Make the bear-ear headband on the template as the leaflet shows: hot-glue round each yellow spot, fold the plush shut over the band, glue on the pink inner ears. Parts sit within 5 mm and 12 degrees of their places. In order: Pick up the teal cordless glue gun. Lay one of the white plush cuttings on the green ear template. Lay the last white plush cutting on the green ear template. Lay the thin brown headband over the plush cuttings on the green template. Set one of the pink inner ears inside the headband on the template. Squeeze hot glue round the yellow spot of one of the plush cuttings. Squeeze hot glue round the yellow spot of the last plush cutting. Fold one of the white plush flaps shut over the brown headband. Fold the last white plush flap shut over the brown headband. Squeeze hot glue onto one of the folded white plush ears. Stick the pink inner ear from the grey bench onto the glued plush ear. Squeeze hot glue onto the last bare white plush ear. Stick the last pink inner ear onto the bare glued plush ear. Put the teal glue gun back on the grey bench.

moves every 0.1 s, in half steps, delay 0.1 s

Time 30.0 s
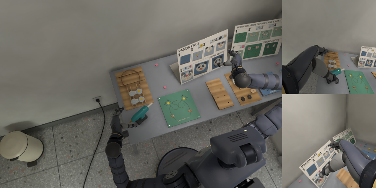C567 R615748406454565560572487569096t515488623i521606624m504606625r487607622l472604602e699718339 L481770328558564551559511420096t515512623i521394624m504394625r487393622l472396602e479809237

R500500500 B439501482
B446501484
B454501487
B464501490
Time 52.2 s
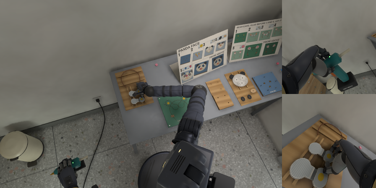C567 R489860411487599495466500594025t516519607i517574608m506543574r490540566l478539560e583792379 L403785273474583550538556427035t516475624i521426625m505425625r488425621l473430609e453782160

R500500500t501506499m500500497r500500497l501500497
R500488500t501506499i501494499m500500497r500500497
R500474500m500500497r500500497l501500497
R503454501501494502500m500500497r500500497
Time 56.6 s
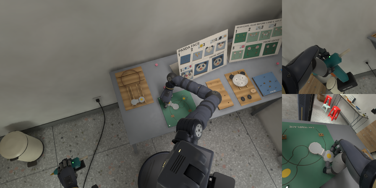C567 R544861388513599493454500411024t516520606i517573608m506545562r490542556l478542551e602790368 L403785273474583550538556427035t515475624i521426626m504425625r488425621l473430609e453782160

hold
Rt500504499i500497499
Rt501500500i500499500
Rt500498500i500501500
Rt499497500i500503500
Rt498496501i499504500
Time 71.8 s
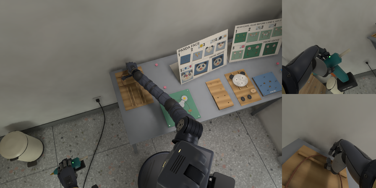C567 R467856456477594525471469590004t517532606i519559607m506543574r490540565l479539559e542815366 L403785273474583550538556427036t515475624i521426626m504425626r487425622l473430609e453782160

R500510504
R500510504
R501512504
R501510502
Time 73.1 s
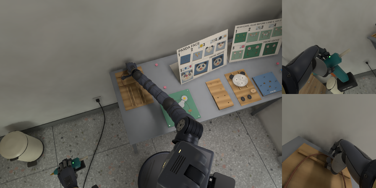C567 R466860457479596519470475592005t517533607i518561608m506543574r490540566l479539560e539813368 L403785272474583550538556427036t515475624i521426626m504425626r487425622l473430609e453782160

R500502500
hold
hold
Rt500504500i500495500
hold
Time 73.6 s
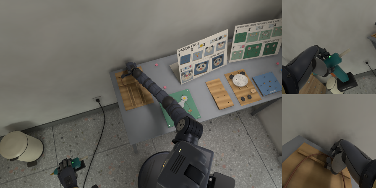C567 R466860457480597516470478593005t517533607i518561608m506543574r490540566l479539560e539812368 L403785273474583550538556427036t515475624i521426626m504425626r487425622l473430609e453782160

Rt500504500i501495500
Ri501495500
Rt500502500i501495500
Rt500498500i500497500
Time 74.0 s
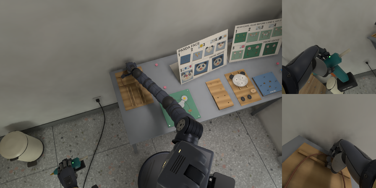C567 R466860457480597517470478593000t517537607i519555608m506543574r490540566l479539560e539812368 L403785272474583550538556427036t515475624i521426626m504425626r487425622l473430609e453782160

Rt500501498i500497498r500500499
Rt501504497i501495497m500500497r500500498l500500498
R502492499t501505497i501495497r500500497
R502478499m500500497r500500497l501500497
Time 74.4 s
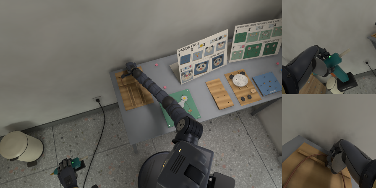C567 R466860457480597516470478593000t518537606i519552607m506543572r490540565l478539559e539812368 L403785273474583550538556427036t515475624i521426626m504425626r487425622l473430609e453782160

R502460495t500505498i500496498m500500497r500500497
R505444485t500505498i501496498m500500497r500500497l501501498
R515432468497498499500t500506498i501495498m500500497l500501498
R526428453493496499500t501506497m500500497r500501498l500501498
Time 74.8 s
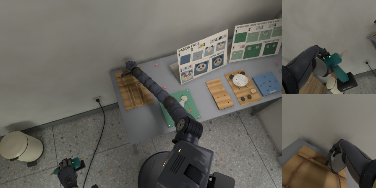C567 R467851455480597517470478593000t518539605i520550606m506544569r490540561l479540556e544813368 L403785273474583550538556427036t515475624i521426626m504425626r487425622l473430609e453782160

R546438438484494498500t501507497i501494497r500501498l500501498
R573460430476490494500t501508496i501493496m500501498l500501498
R593478426476488494500t501507497i501494497m500500497r500501497l500501498
R600490427477490496500t500502500i500499500m500500497l500501498
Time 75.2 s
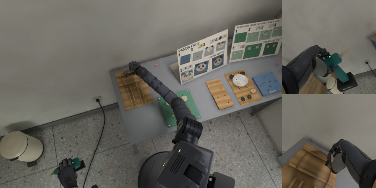C567 R479840441482598504465489593000t517539606i520550607m507544566r490541559l479541553e561815367 L403785273474583550538556427036t515475624i521426626m504425626r487425622l473430609e453782160

R605496429480492497500t500501500i500500499m500500499r500501499l500500499
R607500433484494498500t500501499i500500499m500500502r500501501l500499501
R609502434489498500500m500500503r500500502l501499502
R610500436492500501500m500500503
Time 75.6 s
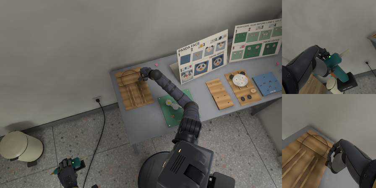C567 R501839426483598492460501592000t517539606i519551607m507544565r490542558l478541553e581817357 L403785273474583550538556427036t515475624i521426626m504425626r487425622l473430609e453782160

R613502437494502502500r500500502l501500502
R613502437 Lt503460482r501506499
R615504437501504502500m500500501
R615506438505506502500
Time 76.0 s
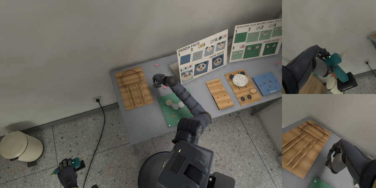C567 R524839412481598490462502592000t517539606i519551607m507544567r490542560l479541555e599818337 L403785273474583550538556427036t515475624i521426626m504425626r488425622l473430609e453782160

R613512439510506503500
R611518438513506501500
R602534444516508498500
R586556450518508497500
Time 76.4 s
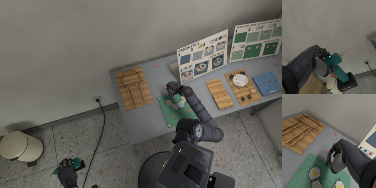C567 R548842399479598499466494594000t517539606i519551607m507544568r490542560l479541555e609814308 L403785273474583550538556427036t516476624i521426626m504425626r488425622l473430609e453782160

R559568465516506498500e498482399
R527566482510504498500t500502500e504484451
R509548496e508490488
R503522501e504496500
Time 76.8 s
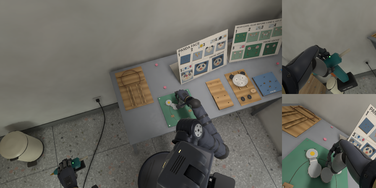C567 R558855393481598510470485594000t517539606i519551607m507544568r490542560l479541555e610811294 L403785272474583550538556427036t516476624i521426626m504425626r488425622l473430609e453782160

Re501500502
R499500498t501502499i501497499
hold
R500500500i500497499
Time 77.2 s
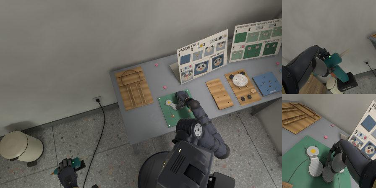C567 R558857393481598510470485594000t517539606i520551607m507544568r490542560l479541555e610811294 L403785272474583550538556427036t516476624i521426626m504425626r488425622l473430609e453782160

Ri500498499
R501498504
Rt500501499
Ri500499499
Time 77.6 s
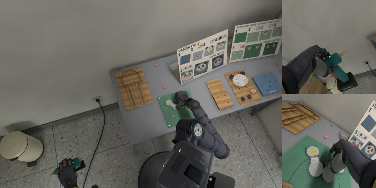C567 R558856394481598510470485594000t518539606i520551607m507544568r490542560l479541555e610811295 L403785273474583550538556427036t516476624i521426626m504425626r488425622l473430609e453782160

hold
hold
R501474502t500501500i500500499m500500501r500499501
R496444506498502501500t500496500i499506500m500500502r500499503l500500502 Lm500511496l501501500
R478424515488510503500t500490502i498513501m500500505r500499504
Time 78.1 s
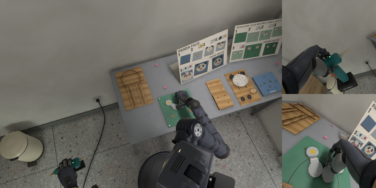C567 R558853394481598509470485594000t517539606i519551607m507544568r491541561l479541555e611810296 L403785273474583550538556427036t516476624i521426626m504425626r488425622l473430609e453782160

R457420528480518504500t500489501i498514501m499500505r500499505
R433428547475522503500m500499503r499500502l500500502
R416444560475526502500t500497499m500500502r499500502
R407460570477530496500m500500501
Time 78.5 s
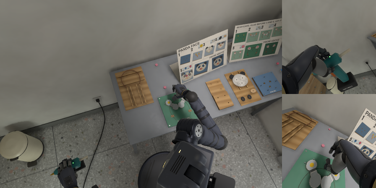C567 R547837401479598498483498599012t517528607i517566608m506543573r490540565l479541558e606817321 L403785272474583550538556427035t516476624i521426626m504425625r488425622l474430609e453782160

R404468573482532492500l500499501
R403476574485534489500i500499500e408494656
R401484576487536488500e399480640
R404494578491538489500l500499501e391472620
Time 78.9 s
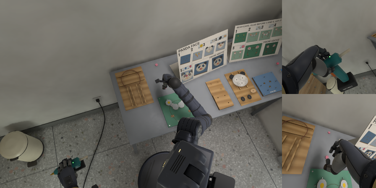C567 R527831416483598489508512599012t517528606i517566608m506543574r490540566l478540559e586817354 L403785273474583550538556427035t516476624i521426626m504425625r488425622l474430609e453782160

R404500578495540487500
R409508573497542488500
R414514571503544492500l501500500
R417526568509548494500
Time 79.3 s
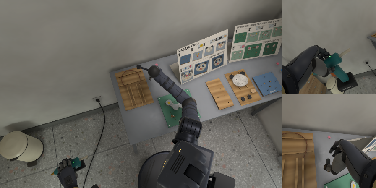C567 R507832433489599489539514591012t517528606i517566608m506543574r490540567l478539560e561810371 L403785273474583550538556427035t516476624i521426626m504425625r488425622l474430609e453782160

R418536565514550497500
R426550556520554501500
R436562545524554506500
R455566527522546506500
